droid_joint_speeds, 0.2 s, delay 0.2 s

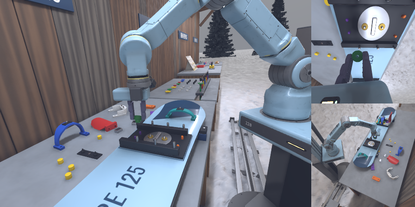R joints 10 42 12 86 -26 62 -75, 642 -20 149, 1 1 -100, -90 44 -1, 24. Torso joints 569. Base. Camera 715 425 325, -25 -92 -30, -96 28 -7

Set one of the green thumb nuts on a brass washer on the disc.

[0.25, -0.14, 0.32, 0.38, -0.18, -0.19, -0.96, 0.79, 0.000, 0.000, 0.000, 0.00]
